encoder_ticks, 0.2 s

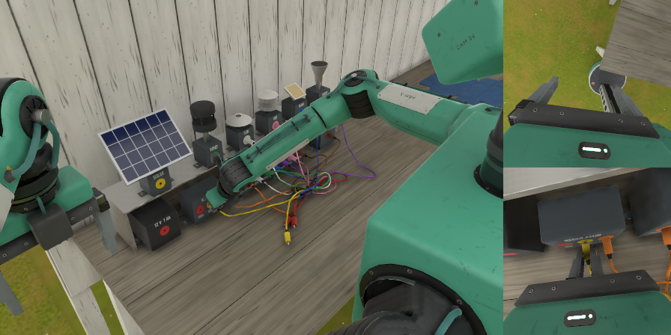R joints 86 21 -115 83 52 -55 86, 733 -101 57, 54 -4 -84, -7 -100 0, 13. L joints 120 75 -86 119 -66 115 -130, 411 390 453, 1 0 -100, 0 -100 0, 110. Torso joints 727. Base. Camera 18 453 814, 58 -58 -57, -73 -68 -5
3025,2290,739,2987,2641,1424,3027,13,3413,2897,1075,3398,1298,3352,565,110,727,0,0,2048

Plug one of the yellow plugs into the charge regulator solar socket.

3023,2275,751,2933,2725,1431,2946,0,3411,2894,1073,3393,1295,3350,562,110,727,0,0,2048
